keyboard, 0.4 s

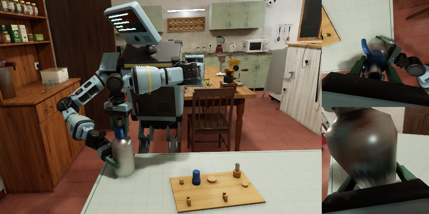R -187 546 890, 81 31 -51, -53 0 -85, 96. L -192 391 893, 1 100 1, -92 0 40, 55. Base. Camera 610, -1 31 95, 100 4 0

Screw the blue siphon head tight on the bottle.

R> x16 L> e47 j1 x15
